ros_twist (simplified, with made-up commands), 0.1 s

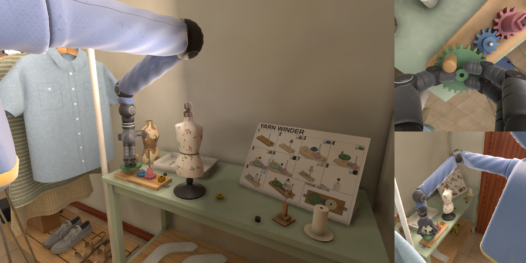R 610 198 65, -3 -4 -100, -53 -85 5, 11, tips 0 -18 158, 15 14 160, -15 17 160. Base. Camera 130 -736 469, 69 69 -24, 70 -71 -1

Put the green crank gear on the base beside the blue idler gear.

twist: {linear: {x: 0.000, y: 0.000, z: -0.022}, angular: {x: 0.00, y: 0.00, z: 0.00}}
gripper: {position: 0.000}
thumb: {thumb_x: 0.000, thumb_y: 0.000, thumb_z: 0.000}
index: {index_x: 0.000, index_y: 0.000, index_z: 0.000}
middle: {middle_x: 0.000, middle_y: 0.000, middle_z: 0.000}
cmd_vel: {linear: {x: 0.000, y: 0.000}, angular: {z: 0.00}}
